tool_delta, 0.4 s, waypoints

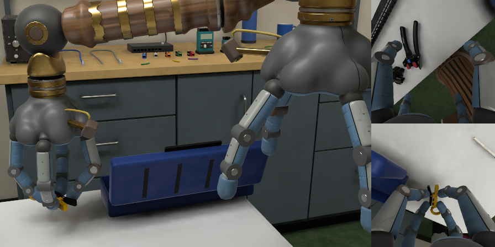R -224 355 719, 0 100 0, -100 0 -6, 29, tips 0 -25 176, 27 1 177, 2 23 175, -24 -2 176. L 154 222 506, 0 100 0, -30 0 95, 195, tips 0 110 179, 110 0 179, 0 -110 179, -110 0 179. Camera 417, 0 30 95, 100 0 0

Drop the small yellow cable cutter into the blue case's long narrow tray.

R461468457500500466485t500506497i488498494m498491496r510502495 L500500500500500500500
